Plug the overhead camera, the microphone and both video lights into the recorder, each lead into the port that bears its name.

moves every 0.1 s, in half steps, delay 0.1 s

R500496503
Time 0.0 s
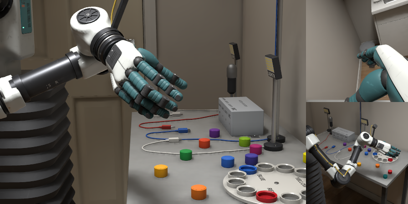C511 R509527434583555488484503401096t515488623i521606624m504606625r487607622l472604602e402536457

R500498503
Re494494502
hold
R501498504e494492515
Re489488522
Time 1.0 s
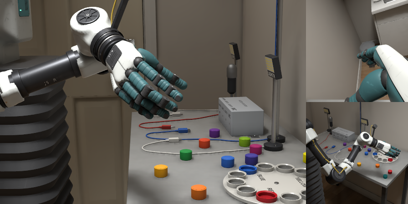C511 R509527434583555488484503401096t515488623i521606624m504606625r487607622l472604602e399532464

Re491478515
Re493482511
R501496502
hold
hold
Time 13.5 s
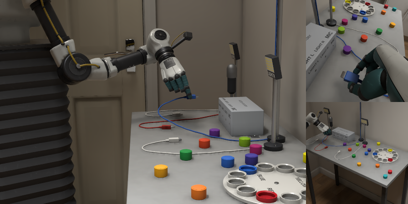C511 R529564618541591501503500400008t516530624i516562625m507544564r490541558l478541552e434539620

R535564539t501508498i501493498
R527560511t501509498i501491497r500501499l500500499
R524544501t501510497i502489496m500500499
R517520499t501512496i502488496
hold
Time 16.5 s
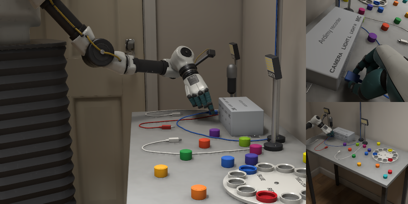C511 R548580627541591499499500400007t515531624i516562625m507545563r490543556l478541551e451529636

Rt502512497i502487496
R493496501t501507498i501493498r499501499l500501500
Rt501506498i501494498
hold
Rm500500501r500499501l500499501
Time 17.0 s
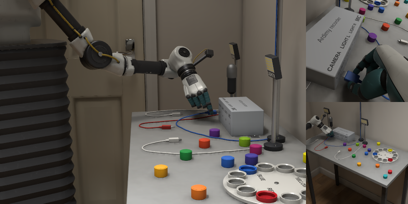C511 R547580627541591500500500400008t516530624i515562625m507545563r490544556l478542551e449530635

hold
hold
hold
R496496501
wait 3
R497496500500492500500
R499494498500486500500
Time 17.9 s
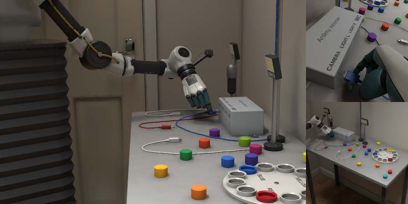C511 R547580627541591500500500400008t516530624i516562625m507545563r490543557l478541552e449530635

R502496499
R503496500
R504496502
R505494503
R507494502500502497500
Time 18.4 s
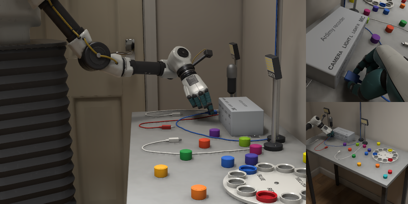C511 R548580627541591503507500400008t516530624i516562625m507545563r490543557l478541552e448531634

R504494502500504497500
R503496500t501507498i501492498
R501496502t501509498i501490498
R501496502500500500500t502511498i502489497r500501499l501501499
Rt503512497i502487496m500500499
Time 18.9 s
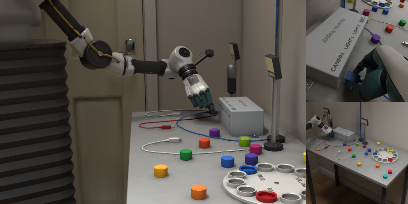C511 R549580627541591502505500400008t515531624i515562625m507545563r490543557l478541552e449530635

Rt503514496i502485495
Rt504522492i504478491
R503496503500502500500t504524491i504475490
R504496505t505525490i505474489
R509494508502502499500t504523491i500473488
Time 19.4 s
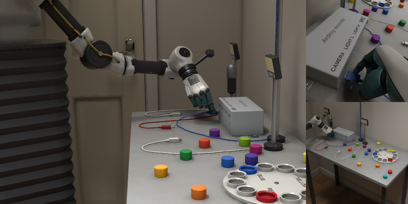C511 R549580627541591501504500400006t515533623i521562626m507545562r490543556l478542551e450530635

R512494511502502499500t505522492i496472487
R508496506t508523491i504473488
R509496505499502498500i505474489
R511496504500502497500
R512496505502504499500
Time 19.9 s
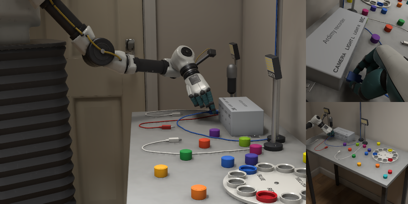C511 R550580628541591500502500400006t513533623i515562625m507545562r490543556l478542551e452528637

R512496505
R515496506500502500500
R515496506499502498500
R516496507500502497500
R514498507t510524491
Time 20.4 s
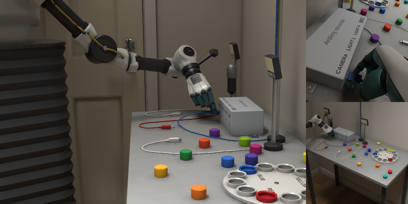C511 R551580628540591499499499400006t513533623i515562625m507545562r490543556l478542551e454526638

R512496505
R511494507500500497500
hold
hold
R505496503502496499500t511522492i505475490
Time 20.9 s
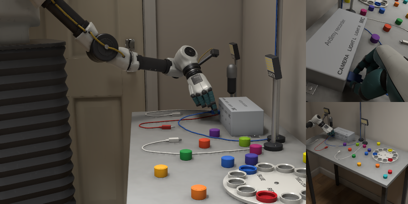C511 R552580628541591498498499400006t512533623i515563625m507545562r490543556l478542551e455525639

R501496502502492499500t511520493i504477491
R499496498502488499500t511518494i504479492
R496496498500488497500t509517494i503480493
R496496498i503481493
R496496498500496500500t507517495i503482494
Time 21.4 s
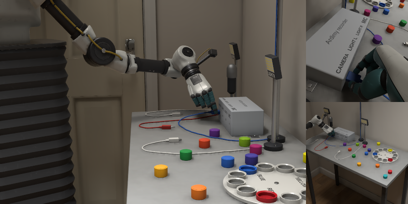C511 R551580628541591501503500400006t515532624i516562625m507545562r490543556l478542551e452528636

R496496498t507516495
R496496498500498500500
Ri502483494
hold
hold
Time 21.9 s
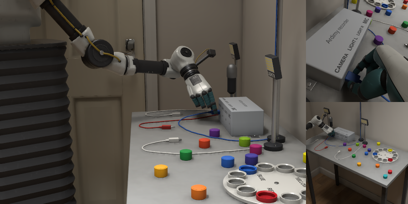C511 R551580627541591503507500400007t517531624i516561625m507545562r490543556l478542551e450529635

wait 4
Rt502509498i501492498
Rt499500500i500501500
Rt500498500i500502500
Rt501496500i500504500
R497496500t501493500i500508500m500500502r500499502l500499501
Rt499494500m500499507r500498506l501497503
Rt499497500m500498508r500499504l500499504
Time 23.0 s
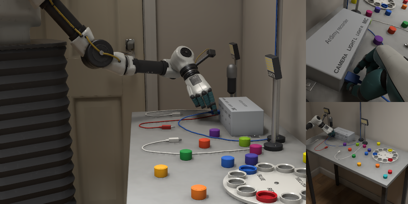C511 R550580627541591503507500400015t517526625i515567625m507545563r490543556l478542551e450529635

Rt499500500m499499507r500497504l500499503
Rt499500500m499500505r500498504l500501504
Rm500500502r500499505
Rm500501502l500500502
Rl500500501
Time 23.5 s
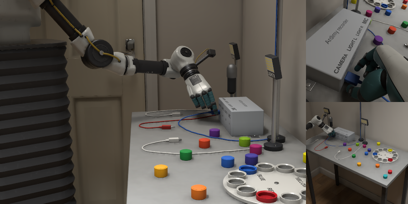C511 R550580627541591503507500400020t515523625i515571626m506543573r490540564l478540557e450529635

R493486501l500499501
R487472500
R473454496
R458440493500502500500l501500501
R438440484
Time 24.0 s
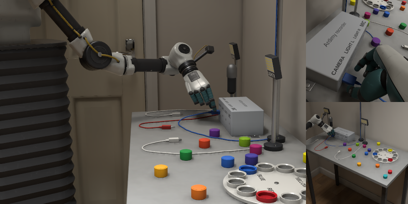C511 R548576627541591503507500400020t515523625i515571626m506544574r490540566l478540559e448531633

R418454472500504503500
R400472460500506503500l500499500
R394486455500508503500
R394498453498510504500
R394504453499510506500
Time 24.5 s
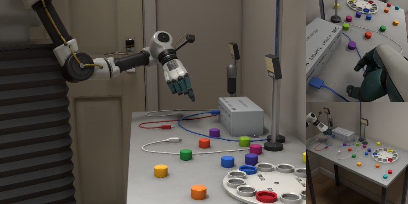C511 R528566620540592501503500400020t515523625i515571626m506544574r490540566l478539559e433540621

R402514456499508506500
R411528461500506503500
R432536471500504503500
R449534479500504503500
R473522489
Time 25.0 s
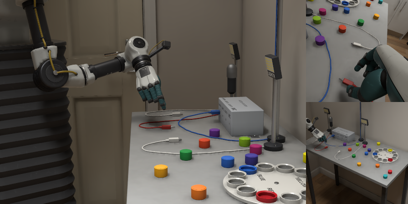C511 R505571609537593499497500400020t515523625i515571626m506544574r490540566l478539559e414543606

R486510496
hold
R500498503
hold
R501500502t500501500i500499500
R510514502499502498500t500505499i500495499r500500499
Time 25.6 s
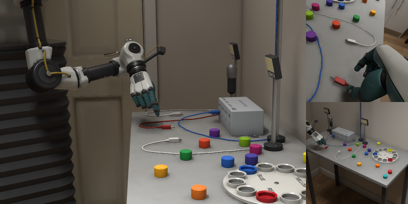C511 R501575608537593499496500400020t515523625i515571626m506544574r490540566l478539559e411543605

R521530501499504496500t500503500i500497500r500501500
R524542501501506494500t500504499i500496499
R523546502501508494500t500499500i500501500
R514542501499506496500t500503499i500497499r500500499
R506530501t500507499i500493499m500500497r500500497l501501498
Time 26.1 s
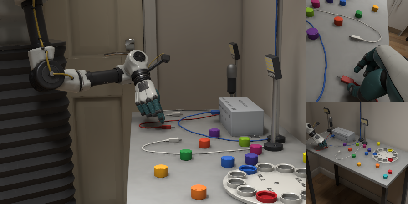C511 R505583607539592497492500400014t515527624i516567625m506544574r490541566l478539559e413543608

R498516501t501510498i501490498l501501497
Rt499497501i499504501m500500501r500500501l500500501
Rt499493502i499507502l500500502
hold
Rt500495501
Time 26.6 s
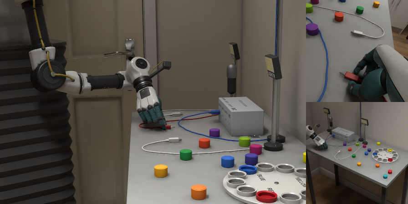C511 R506587607540591496491500400010t515530624i515566625m506544573r490541565l479539559e413544609

Rt499505500i500494500
hold
Ri500493500
Rt500505500i501493500
Rt500504500i501493500
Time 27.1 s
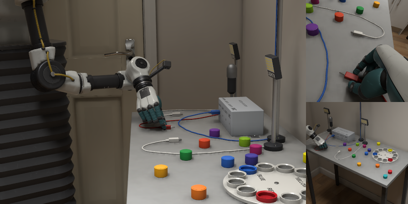C511 R506587607540591496491500400005t515532625i515561626m506544574r490541566l479539559e413544609

Rt500505500i501493500
Rt500505498i501494498
Rt500512496i502488495m500500498r500500498l500500498
Rt501519493i503482492m500500497r500500497
Rt501520493i503482492m500500497r500500497l501500497
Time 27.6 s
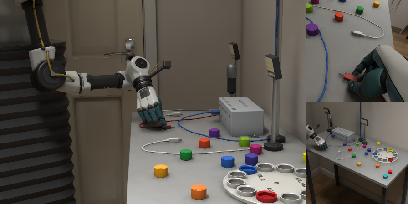C511 R506587607540591496491500400002t516533625i516556626m506544573r490541565l478539558e413544609

R503488500t501520493m500500497r500500497
R506470498i503482492m500500497r500500497l501501498
R511444494t502517494i503484494m500500497r500500497l500500498
R515422490t502512497i502490497m500500497r500500497l500500498
R528412480500496500500t501510497i501492497m500500497l500500498
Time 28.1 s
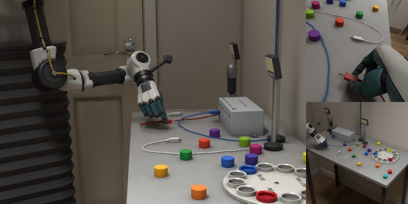C511 R507582607540592496491500400001t515534624i516556626m506544568r490541561l479540555e415543608

R547418466500492500500i501490497m500500497r500501497l500501498
R565438450500490500500m500500497l500501498
R579464438500490500500
R582492436500490500500t501509497m500501498r500501499l500501499
R584512436499490498500t501511497i502488496
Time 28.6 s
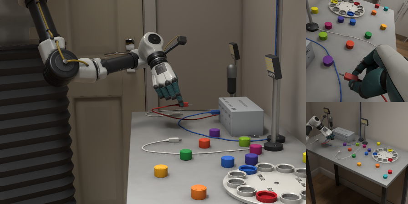C511 R522566595540592499498500400002t515534624i516557626m506544564r490541557l478541552e427536594

R570534453499492498500t502513496i503486495r499501499
R552554475t502515495i503485494r499501499
R533558496500498500500t502517494i502483493
R525546502t502519493i502482492
R518526506t503520493i504481492
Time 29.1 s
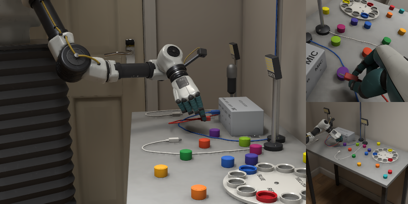C511 R537577586540592501503500400002t515534624i516556626m506545563r490543556l478542551e437532595

hold
R500500503t502516495i501484494
Rt503510497i496488495
Rt504508498i496490496
Ri501491497
